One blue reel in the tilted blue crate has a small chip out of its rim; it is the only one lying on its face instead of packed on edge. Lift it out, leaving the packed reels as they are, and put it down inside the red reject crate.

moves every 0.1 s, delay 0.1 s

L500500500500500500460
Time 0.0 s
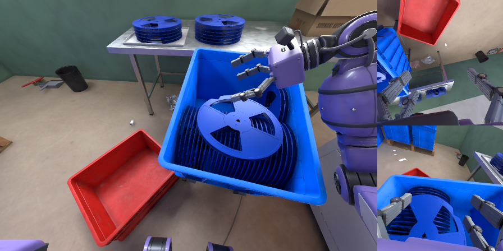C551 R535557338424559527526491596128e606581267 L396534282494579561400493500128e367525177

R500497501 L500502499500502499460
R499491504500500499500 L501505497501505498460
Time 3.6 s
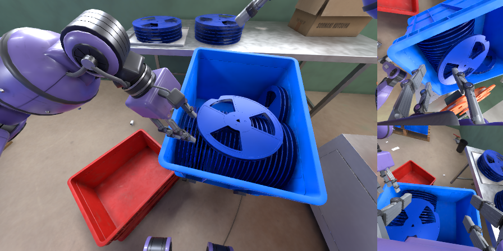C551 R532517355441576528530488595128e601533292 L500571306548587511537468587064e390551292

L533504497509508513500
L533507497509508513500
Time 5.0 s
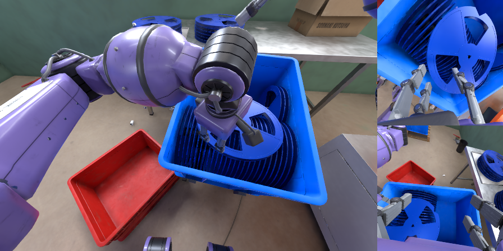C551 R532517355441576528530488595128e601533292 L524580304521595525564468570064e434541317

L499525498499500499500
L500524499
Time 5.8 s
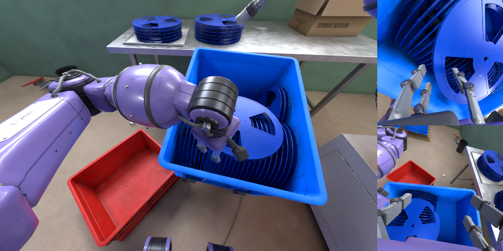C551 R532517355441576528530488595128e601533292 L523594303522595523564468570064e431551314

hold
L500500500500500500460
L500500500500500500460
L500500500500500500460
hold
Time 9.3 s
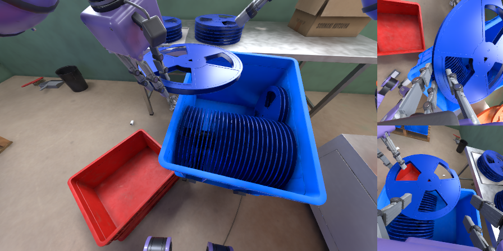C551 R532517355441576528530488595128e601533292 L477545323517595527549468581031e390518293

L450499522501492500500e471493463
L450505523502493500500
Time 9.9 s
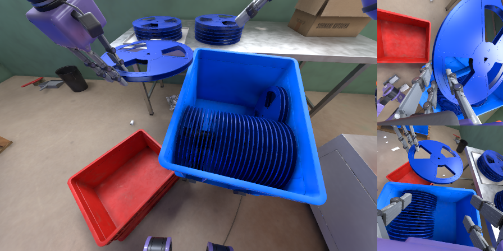C551 R532517355441576528530488595128e601533292 L445548337514595529535468588031e372513269

L462534516502495500500
L467539513501495500500
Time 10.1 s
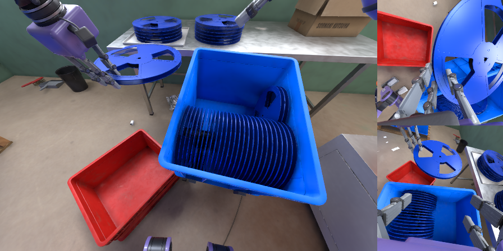C551 R532517355441576528530488595128e601533291 L435555342513595530531467589031e370512263

L470543511501496500500
L474547507
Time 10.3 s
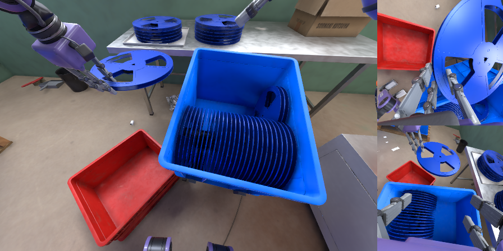C551 R532517355441576528530488595128e601533292 L428563345512595530528467590031e369510260

L477548504501498500500
L479550500
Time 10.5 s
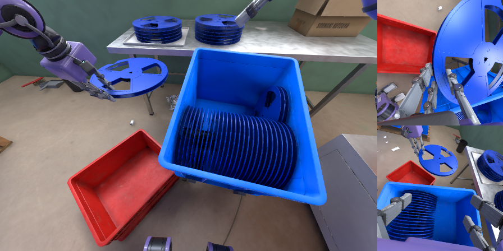C551 R532517355441576528530488595128e601533291 L421574347511595531527467591031e368510257

L482551497
L484551495
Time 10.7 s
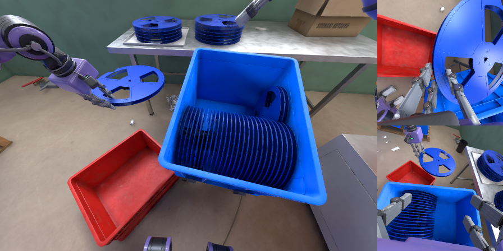C551 R532517355441576528530488595128e601533292 L416585347510595531526467591031e368510257

L486552492501501500500
L488552489
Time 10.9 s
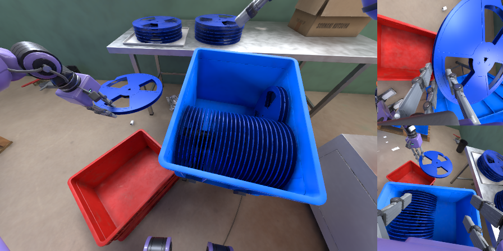C551 R532517355441576528530488595128e601533292 L413596346510595531526467591031e367512257

L488551487501501500500
L488550484501502500500
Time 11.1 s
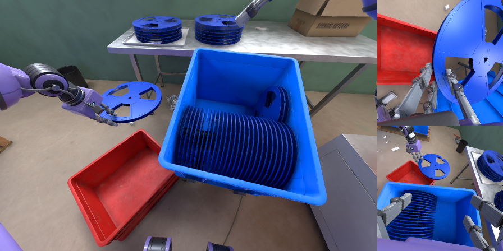C551 R532517355441576528530488595128e601533292 L410608344511594531527467591031e367514257

L489550482
L490549480501502500500
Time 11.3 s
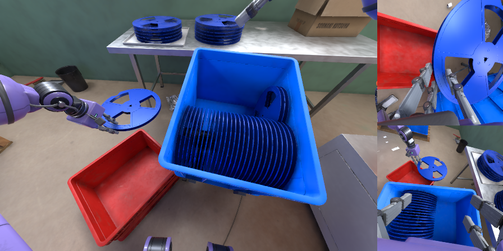C551 R532517355441576528530488595128e601533292 L407620340511594531528467590031e367517258

L490548478
L490547475500502500500
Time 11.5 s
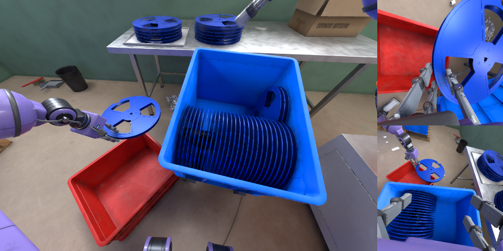C551 R532517355441576528530488595128e601533292 L405631336512594531530467589031e366521258

L490546474500503500500e499515503
Re500501500 L489544472501502500500e499516502
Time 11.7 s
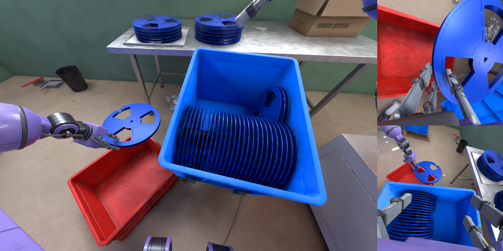C551 R532517355441576528530488595128e601533292 L403639332512594531530467589031e366525258

L490542470501502500500
R500499499 L489542466500502500500
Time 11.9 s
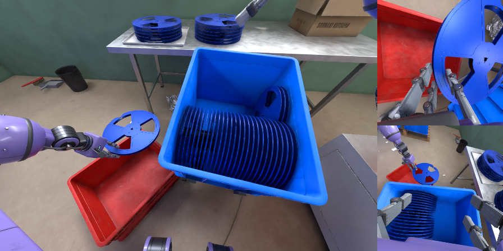C551 R532517355441576528530488595128e601533291 L400651325513594531533466588031e366528259

L490541465
L490538464501501500500
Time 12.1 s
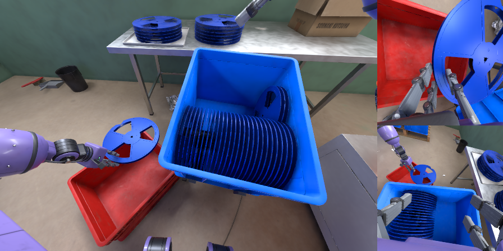C551 R532517355441576528530488595128e601533292 L398661317513594531534467588031e365533258

L490536463
L491531465
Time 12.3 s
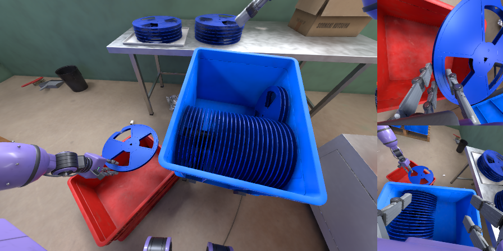C551 R532517355441576528530488595128e601533291 L396670309514594531535466587031e364539255

L493525468e495524474
L493517475e495518473
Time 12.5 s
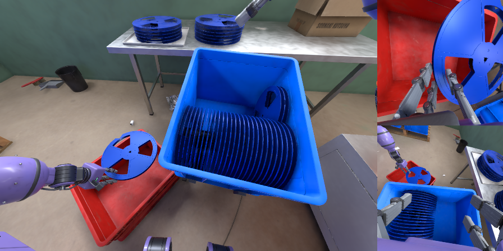C551 R532517355441576528530488595128e601533292 L394678301514594531535466587031e363544251

L495512481e496513476
L498506490e498508486
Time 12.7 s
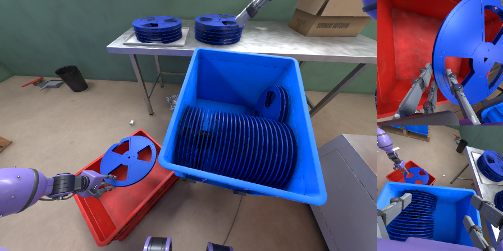C551 R532517355441576528530488595128e601533292 L392682295514594530535467587031e362548245

Le499504493
hold
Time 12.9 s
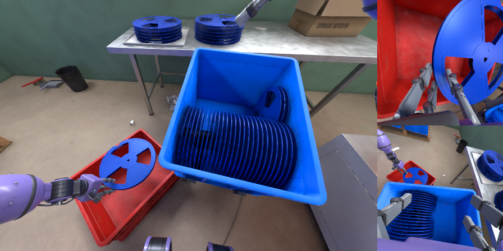C551 R532517355441576528530488595128e601533292 L392684292513594531535467587031e362550242

hold
hold
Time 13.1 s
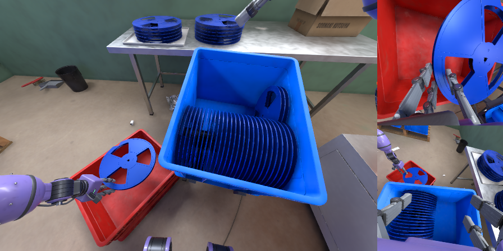C551 R532517355441576528530488595128e601533292 L392683292513594530535467588031e362550242

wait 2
L500499502
hold
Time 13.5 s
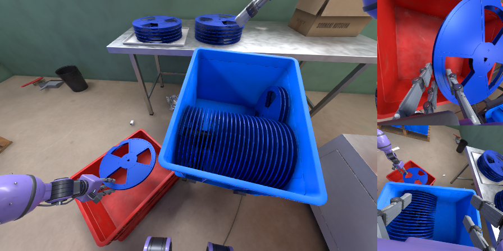C551 R532517355441576528530488595128e601533292 L392683292513594530535467588031e362550242

hold
hold
R500503501 L500503500e499506493
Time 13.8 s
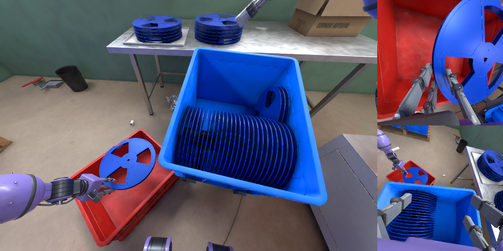C551 R532517355441576528530488595128e601533292 L392683293513594530535467588031e362550242

R500512502e506505498 L501510499e498516488
R500520502e510510498 L500518499e498526484
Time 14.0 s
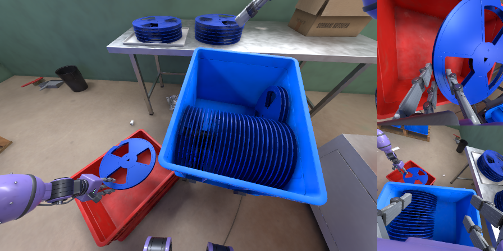C551 R532517355441576528530488595128e601533292 L392683292513594530535467588031e362550242

R501524501e510516499 L500523500501500500500e498532482
R500522500e508518501 L499522501e499532482
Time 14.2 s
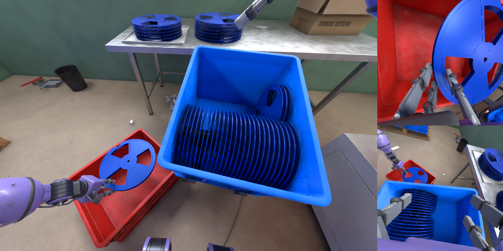C551 R532518354441576528530488595128e603532290 L392684291513594530535467588031e361552238

R500516499500500500500e506516502 L500517502e499528482
R500509497e503511503 L500510502e498521482
